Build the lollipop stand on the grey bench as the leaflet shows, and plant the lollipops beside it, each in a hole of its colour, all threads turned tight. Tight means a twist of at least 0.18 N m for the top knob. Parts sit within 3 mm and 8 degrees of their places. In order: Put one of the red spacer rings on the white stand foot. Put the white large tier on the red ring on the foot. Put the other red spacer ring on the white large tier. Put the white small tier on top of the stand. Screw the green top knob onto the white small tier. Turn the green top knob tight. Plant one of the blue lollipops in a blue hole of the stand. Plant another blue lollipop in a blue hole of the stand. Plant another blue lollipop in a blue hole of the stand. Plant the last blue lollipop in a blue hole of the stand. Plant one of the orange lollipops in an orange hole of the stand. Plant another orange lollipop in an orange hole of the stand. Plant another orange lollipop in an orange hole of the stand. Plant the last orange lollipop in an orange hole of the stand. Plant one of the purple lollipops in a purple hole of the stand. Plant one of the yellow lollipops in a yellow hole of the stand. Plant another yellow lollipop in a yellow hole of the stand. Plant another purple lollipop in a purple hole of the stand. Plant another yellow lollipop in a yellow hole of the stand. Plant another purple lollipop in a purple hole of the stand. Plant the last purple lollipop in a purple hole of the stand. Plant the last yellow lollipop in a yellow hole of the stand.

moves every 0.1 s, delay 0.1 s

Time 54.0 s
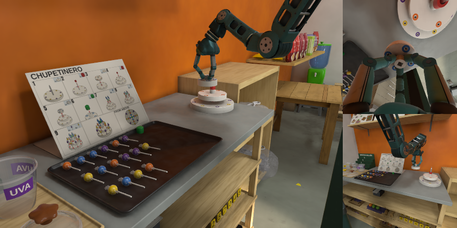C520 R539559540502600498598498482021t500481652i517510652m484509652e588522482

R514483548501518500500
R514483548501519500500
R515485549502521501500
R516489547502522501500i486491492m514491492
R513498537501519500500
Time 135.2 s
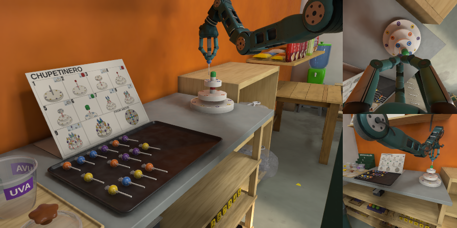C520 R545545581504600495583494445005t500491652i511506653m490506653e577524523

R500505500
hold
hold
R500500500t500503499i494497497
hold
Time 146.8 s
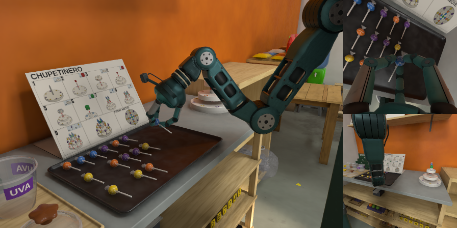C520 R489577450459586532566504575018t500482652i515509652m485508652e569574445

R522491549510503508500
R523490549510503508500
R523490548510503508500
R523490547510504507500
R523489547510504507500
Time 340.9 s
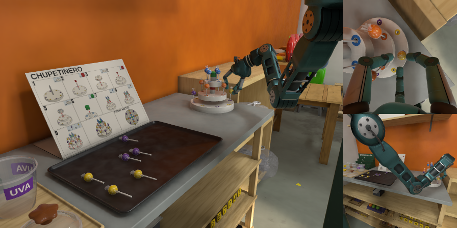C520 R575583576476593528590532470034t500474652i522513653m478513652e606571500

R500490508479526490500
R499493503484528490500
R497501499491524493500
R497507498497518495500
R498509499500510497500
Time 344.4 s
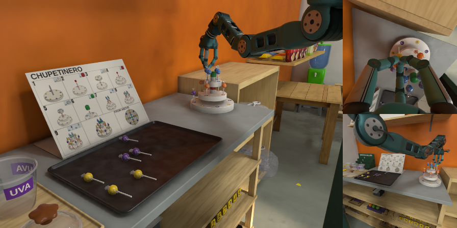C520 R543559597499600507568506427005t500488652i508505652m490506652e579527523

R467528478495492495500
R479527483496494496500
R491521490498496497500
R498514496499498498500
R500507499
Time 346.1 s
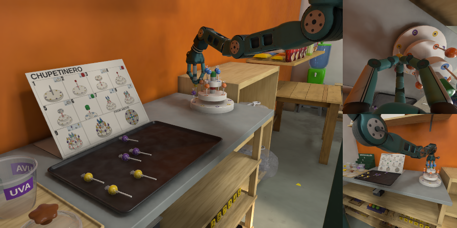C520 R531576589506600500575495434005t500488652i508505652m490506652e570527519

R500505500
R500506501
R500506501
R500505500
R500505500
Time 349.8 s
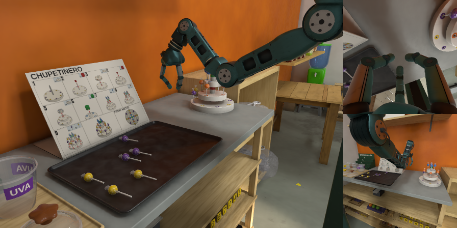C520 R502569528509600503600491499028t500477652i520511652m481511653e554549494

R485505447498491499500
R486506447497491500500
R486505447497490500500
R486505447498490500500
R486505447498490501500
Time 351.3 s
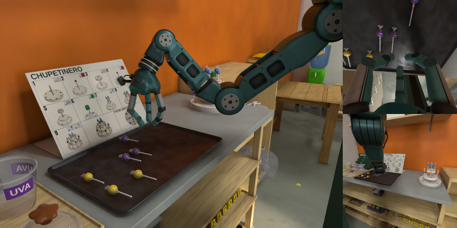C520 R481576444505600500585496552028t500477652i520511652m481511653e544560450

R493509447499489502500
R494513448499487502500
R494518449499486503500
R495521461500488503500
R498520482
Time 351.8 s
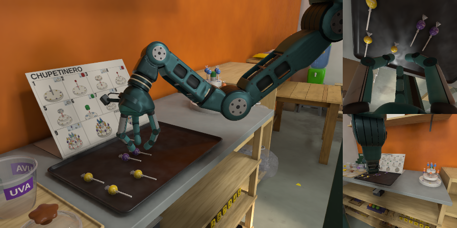C520 R477584412501600500569499572028t500477652i520511652m481511653e544559436

R499515497
R500510502499500500500
R500505501
R500502500
R500501500
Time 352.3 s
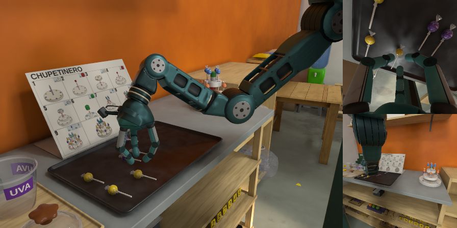C520 R476590410500600500567500574028t500477652i520511652m481511653e546561434

hold
hold
hold
R500511500500499500500
R499522499500498500500
R500525499
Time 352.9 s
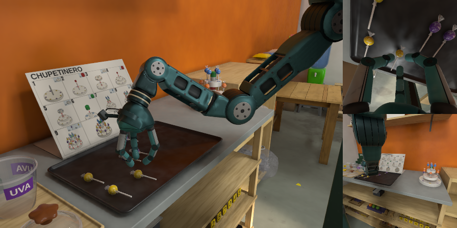C520 R476592410500600500567500574028t500477652i520511652m481511653e546562434

R500521499
R500515500
R500510500
hold
hold
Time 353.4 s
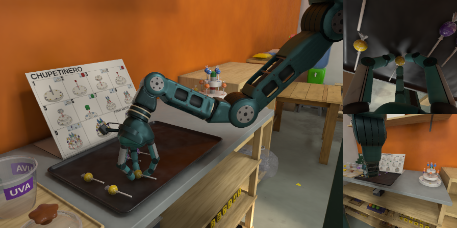C520 R476602410500600500566500575028t500477652i520511652m481511653e549564435

Rt500503500i498499500m503498500
Rt500508500i493496500m505497500
Rt500505500i496498500
Ri496497500m505497500
Rt500502499i498499499m502499499
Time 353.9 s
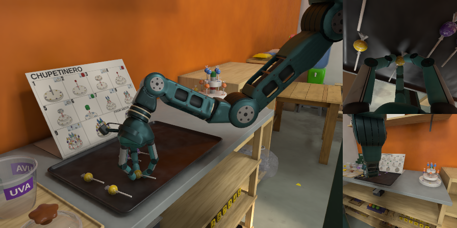C520 R476602410500600500566500575021t500481653i516509653m483510653e549565435

Rt500506498i494496497m506497497
Rt500509496i490494495m510494494
Rt500511495i488493493m512493493
Ri488493494m511493494
Ri489493494
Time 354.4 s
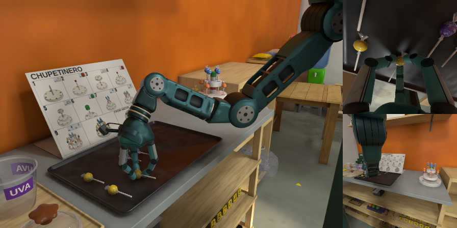C520 R476602410500600500566500575018t500482653i515509652m485509652e549565435

hold
hold
R501483503499499502500
R504467508497497505500
R510468524495494510500
R515478540493491514500
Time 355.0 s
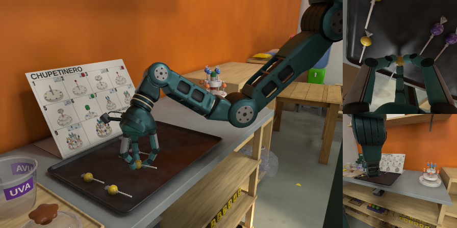C520 R477593412494600497563506577018t500482653i515509652m485509652e549565436

R517486550494490514500
R516490553496491511500
R515494553497492509500
R515496552498493508500
R517498552499494509500
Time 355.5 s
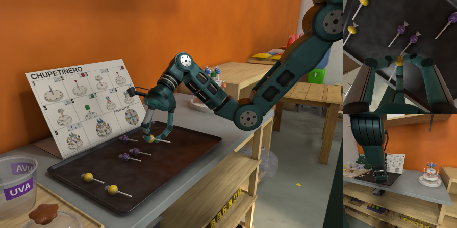C520 R485586439473595486546526585018t500482653i515509652m485509652e560574452

R518499552499495509500
R519499552499497510500
R520499551500498511500
R523500549500499512500
R524500548500500514500
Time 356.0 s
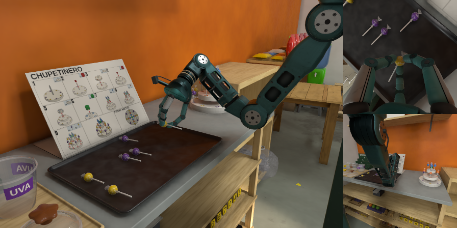C520 R494585466456588482534535587018t500482653i515509652m485509652e571579465

R527499548500501515500i490493495m510493495
R529498547500503516500i490493495m510493495
R530497545501506517500i490493495m510493495
R530496543502508517500i490493495m510493495
R532495542504509517500i490492495m510493495
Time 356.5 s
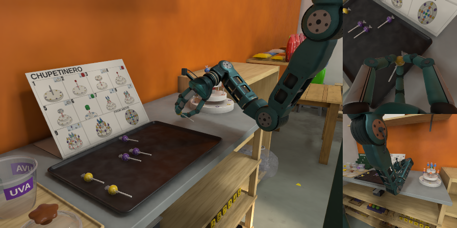C520 R509583492430570486527544586018t500482653i515509652m485509652e588583470

R533495541505510517500i490492495m510493495
R534496540506511516500i490492495m510493495
R535496539506511514500i490492494m510493494
R535497538507512512500i490492494m510493494
R535498538508512511500i490492494m510493494
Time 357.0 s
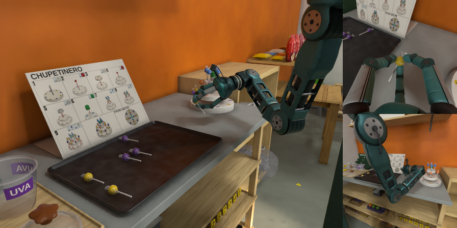C520 R525580512413548504529545585018t500482653i515509652m485509652e601586467

R536499538508511509500i490492495m510493495
R537499538508511508500i490492495m510493495
R537500537509511507500i490492495m510493495
R538501536509510506500i490492495m510493495
R538501536509510505500i490492495m510493495
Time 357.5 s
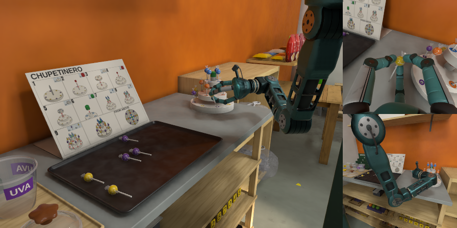C520 R547579535409528531540537584018t500482653i515509652m485509652e607587468

R538501537510510504500i490492494m510493494
R537500537510509504500i490492494m510493494
R536499538510509504500i490492494m510493494
R533498540511511504500i490492495m510493495
R529497543513513505500i490492494m510493495
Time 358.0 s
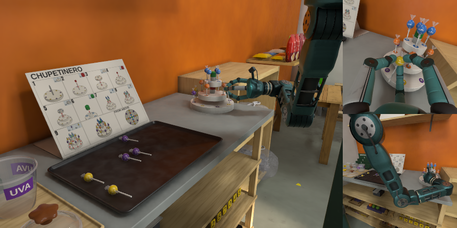C520 R568578556414512550552526582018t500482653i515509652m485509652e614584476

R520498546515518507500i490492494m510493495
R510501545516522507500i490492494m510493495
R502506533513520505500i490492495m510493495
R497510519508515502500i490492495m510492495
R497510508503508501500i490492495m510492495
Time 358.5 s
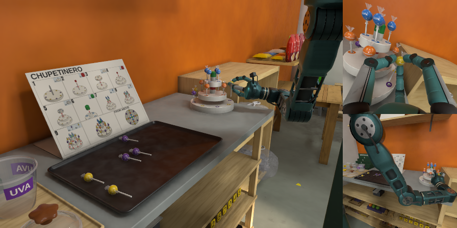C520 R576578577433489573572514568018t500482653i515509652m485509652e615581482

R498507502501503500500i490492494m510492495
R500504500i490492494m510492494
Ri490491494m510492494
Ri490492495m510492495
Ri491491495m509492495
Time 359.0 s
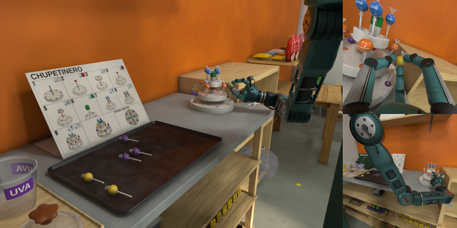C520 R575581579438486578577512563018t500482653i515509652m485509652e614582481

Ri491491495m509492495
Ri490491494m510492494
R500501500i490491494m510492494
R500503500i490491494m509492495
R501504500i490491494m509492495
R501505500i490491494m509492495
R500505500i491491494m509492495
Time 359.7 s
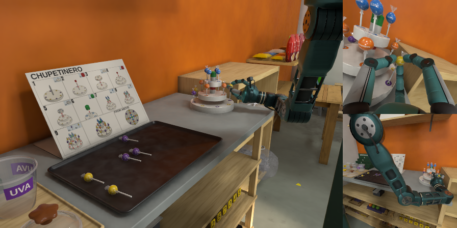C520 R575582579438486577577512563018t500482653i515509652m485509652e614582482

R500505500i491491494m509492495
R500505500i491491494m509492495
R500506500i491491494m509492495
R500506500i491491495m509492495
R500506499i491491495m509492495
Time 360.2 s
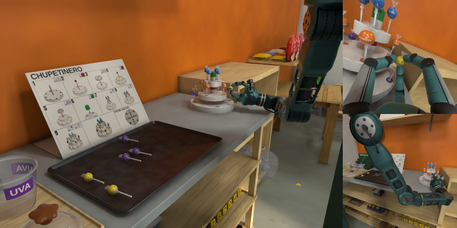C520 R575585579438486577577512563018t500482653i515509652m485509652e614581482

Ri491491495m509492495
Ri491491494m509492495
Ri491491494m509492495
Ri491491494m509492495
Rt500508496i493493496m507494496
Rt500503499i497497499m503498499
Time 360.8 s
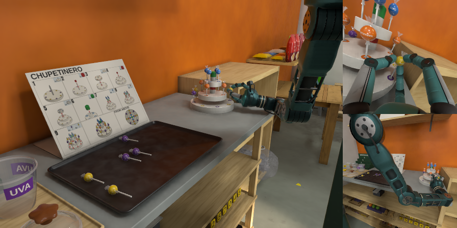C520 R575587579438486577577512563018t500482653i515509652m485509652e614581482

Rt500499500i501500500m499500500
Rt500499500
Rt500498500i501501500m499501500
Rt500498500i502501500m498501500
Rt500497500i503502500m497502500
Ri502501500
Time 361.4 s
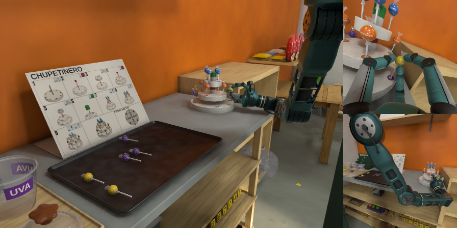C520 R575587579438486577577512563023t500480653i517510653m483510653e614581482

hold
hold
hold
R503502496498500499500i501500500
R506504492496500497500t500499500i502501500m499501500
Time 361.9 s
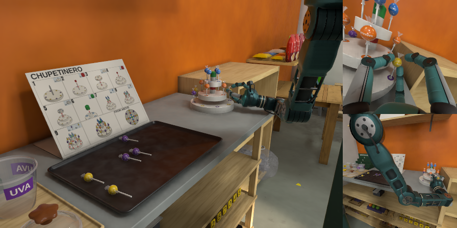C520 R575587579438486577577512563028t500477653i519511653m480511653e614581482

R508503490490501493500t500497500i503502500m497502500
R507501491482502488500
R505500494474501487500
R503500498469499489500
R502501501466497490500
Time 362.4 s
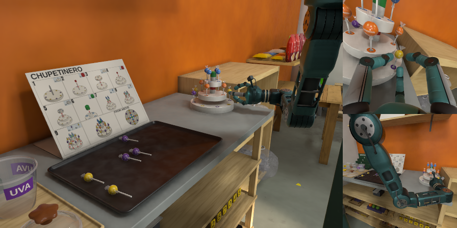C520 R579589575440516578580516558034t500474653i522513653m478513653e614584476

R501501502464497490500
R501498502464497490500
R501495502465497489500
R499487503465497488500
R496479505466499488500
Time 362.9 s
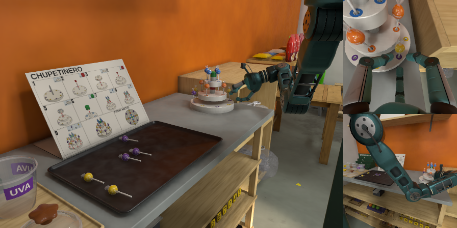C520 R580590575445569546582534546035t500474653i522513653m477513653e616574494

R489469512469503490500
R482463519472508493500
R484471519477518495500
R491486514483527495500
R498498507485532494500
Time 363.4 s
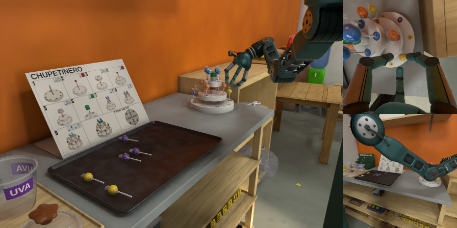C520 R574576581460591505591539515035t500474653i522513653m477513653e611551518

R502502501486533492500
R502505497487533491500
R500506495488532489500
R497507494490532487500
R496507494494531485500
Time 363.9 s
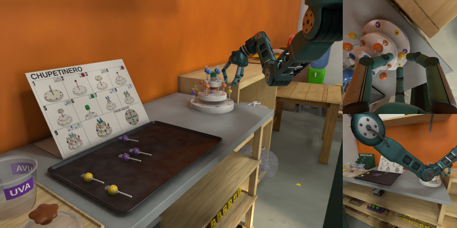C520 R575577581477597500585520452035t500474653i522513653m477513653e605555515

R496508495498526485500
R497510496500518487500
R498510498500510491500
R500508499t500504500i498499500m503498500
R501505500t500506500i495497500m505497500
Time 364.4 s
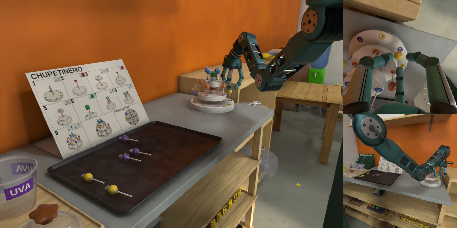C520 R573581579499600500561500420035t500474653i522513653m477513653e596559510

Rt500506500m505497500
Rt500506500i495497500m505497500
Rt500506500i495497500m505497500
Rt500506500i495497500m505497500
Rt500506500i495497500m506497500
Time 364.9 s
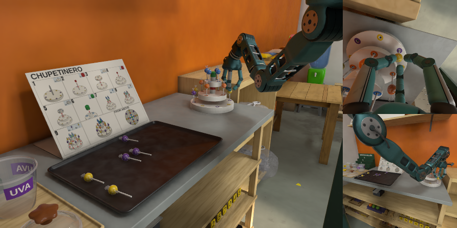C520 R574583579500600500560500420019t500483653i516509653m484509653e595559510

Rt500506499i495497499m506497499
Rt500506499i495497499m506497499
Rt500506500i495497500m505497500
Rt500502499i497498499m504498498
Rt500503497i496497497m505497496
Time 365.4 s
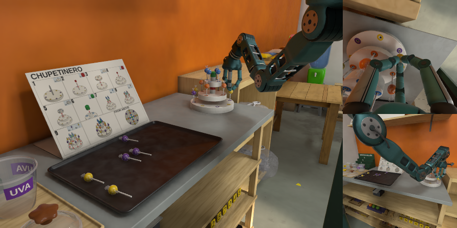C520 R574582579500600500560500420006t500490653i511506653m489506654e595559510

Rt500503497
hold
hold
R499487500
R500473498501500501500
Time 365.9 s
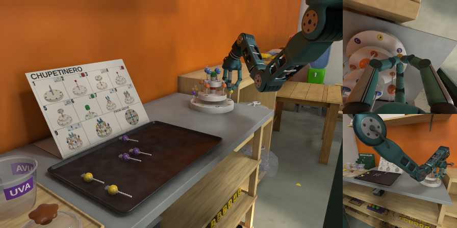C520 R574582579500600499560499420005t500490652i510506652m490506652e595559510

R502466483505498503500
R503467466508497505500
R496471457508495505500
R485476455506494503500
R470485461504493500500
